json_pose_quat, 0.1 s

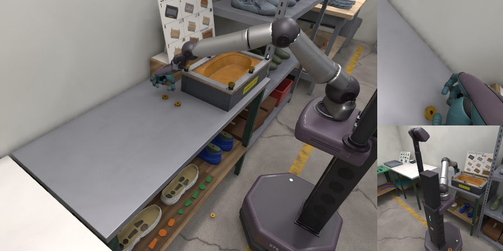R 721 296 872, 0 0 -100, 96 27 0, 24, tips 16 20 106, 17 74 108, 7 44 74, -10 40 66, -21 39 60. Base. Camera 66 1066 1509, 42 -64 -64, -81 -59 7
{"arm": {"position": [0.721, 0.296, 0.872], "rotation": [0.001, 0.603, 0.798, 0.002], "gripper": 0.024, "thumb": [0.016, 0.020, 0.106], "index": [0.017, 0.074, 0.108], "middle": [0.007, 0.044, 0.074], "ring": [-0.010, 0.040, 0.066], "little": [-0.021, 0.039, 0.060]}, "base": [0.000, 0.000, 0.000]}

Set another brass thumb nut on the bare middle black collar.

{"arm": {"position": [0.720, 0.292, 0.863], "thumb": [0.016, 0.019, 0.106], "index": [0.016, 0.074, 0.108]}}
